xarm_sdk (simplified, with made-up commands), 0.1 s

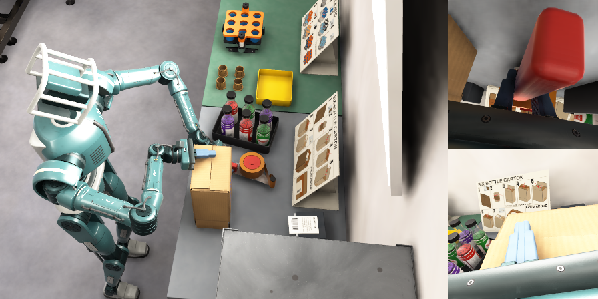R 527 37 1160, 95 24 -19, 24 -97 1, 0. L 582 166 891, 68 -12 -72, 16 99 -1, 22. Base. Camera 720 -1047 2703, -8 58 -81, 99 11 -2
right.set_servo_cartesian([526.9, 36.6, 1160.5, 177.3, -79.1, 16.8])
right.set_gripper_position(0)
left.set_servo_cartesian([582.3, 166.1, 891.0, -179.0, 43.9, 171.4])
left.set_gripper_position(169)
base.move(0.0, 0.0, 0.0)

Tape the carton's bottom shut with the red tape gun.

right.set_servo_cartesian([527.1, 36.7, 1158.5, 177.3, -78.5, 16.8])
right.set_gripper_position(1)
left.set_servo_cartesian([582.5, 165.2, 930.8, -179.1, 44.8, 171.2])
left.set_gripper_position(2)
base.move(0.0, -0.1, 0.0)
